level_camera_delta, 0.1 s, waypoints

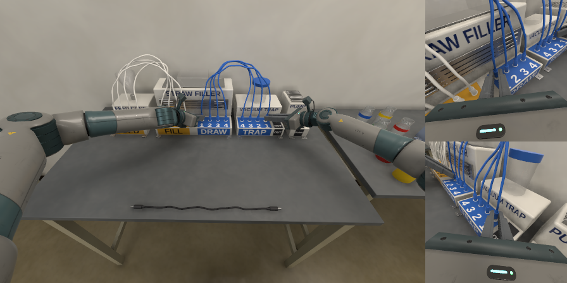R 275 493 696, -63 42 65, 72 0 70, 12. L -59 491 699, 47 50 73, 84 0 -54, 12. Base. Camera 570, 0 69 73, 100 0 0

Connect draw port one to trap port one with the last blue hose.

R500514500499500499488 L500514500499501500488 B500501500
